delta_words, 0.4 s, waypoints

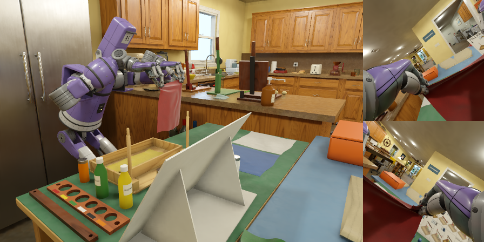R -90 116 1049, 50 83 -22, 76 -55 -34, 0, tips 14 39 126, 25 49 125, 6 49 127, -10 43 56. L -4 117 1244, 50 84 -22, -77 54 33, 0, tips 15 -40 126, 25 -48 125, 8 -49 127, -10 -43 56. Base. Camera 424, 0 26 97, 100 -1 0

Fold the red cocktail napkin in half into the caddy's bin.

R left 13 near 19 ccw 1t502518494i497492497m500492496r500499501 L left 16 near 17 ccw 1t501484494i497507497m498508496r500501500 B500500500
